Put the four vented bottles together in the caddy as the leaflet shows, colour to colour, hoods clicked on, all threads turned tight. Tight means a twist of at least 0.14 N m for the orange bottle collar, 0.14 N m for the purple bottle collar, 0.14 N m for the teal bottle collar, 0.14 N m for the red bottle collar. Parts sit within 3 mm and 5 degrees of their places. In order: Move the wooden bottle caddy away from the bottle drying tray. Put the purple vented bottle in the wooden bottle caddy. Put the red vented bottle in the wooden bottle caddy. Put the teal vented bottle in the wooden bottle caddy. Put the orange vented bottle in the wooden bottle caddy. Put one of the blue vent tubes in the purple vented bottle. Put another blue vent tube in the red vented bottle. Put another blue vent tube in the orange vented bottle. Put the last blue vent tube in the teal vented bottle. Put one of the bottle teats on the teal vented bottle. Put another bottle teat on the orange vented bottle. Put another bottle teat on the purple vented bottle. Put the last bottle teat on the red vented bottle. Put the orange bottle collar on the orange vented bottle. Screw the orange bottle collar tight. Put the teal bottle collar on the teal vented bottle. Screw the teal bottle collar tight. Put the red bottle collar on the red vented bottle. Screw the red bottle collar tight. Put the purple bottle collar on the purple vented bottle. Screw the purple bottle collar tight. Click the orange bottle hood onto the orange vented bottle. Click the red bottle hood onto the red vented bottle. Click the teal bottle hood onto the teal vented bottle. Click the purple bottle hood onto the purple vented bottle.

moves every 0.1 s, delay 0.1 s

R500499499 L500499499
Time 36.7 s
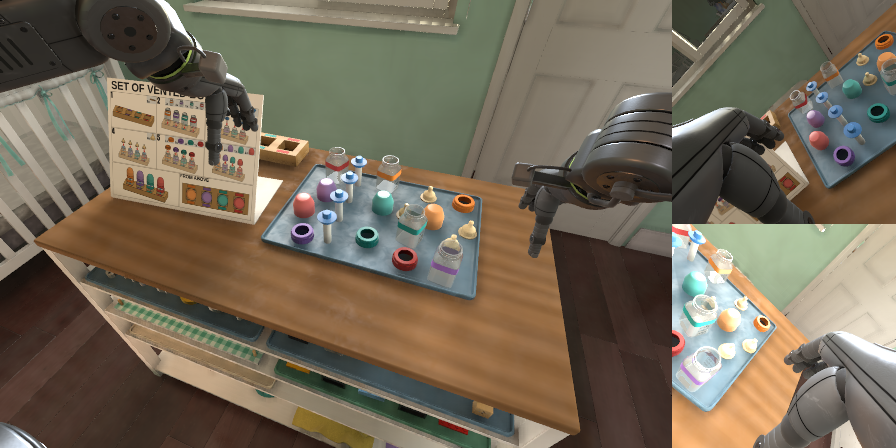C544 R570582331500600500532500595081t513490603i518589604m503590605r489590602l476588586e612530252 L465560352500600500468500405081t513510603i518411604m503410605r489410602l476412586e394528290 E518543

E509501
E530503
E562507
E594510
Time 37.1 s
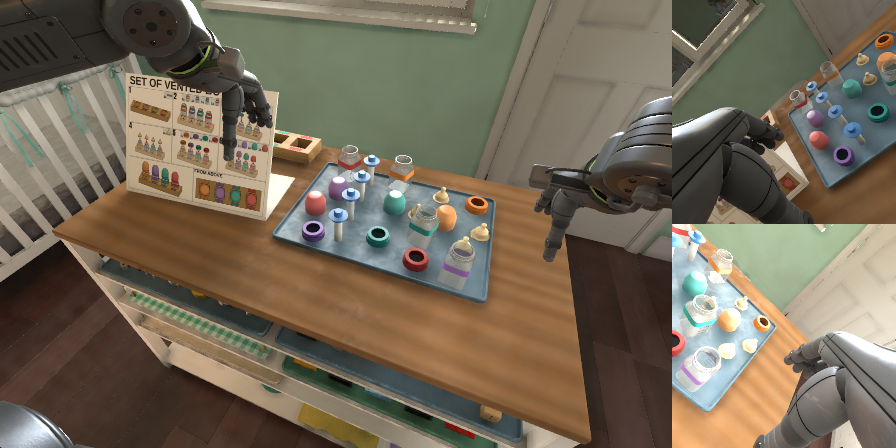C544 R581582323500600500542500591081t513490603i518589604m503590605r489590602l476588586e614530239 L479560356500600500458500409081t513510603i518411604m503410605r489410602l476412586e402528301 E524544

E621513
E639515
E645516
E638515
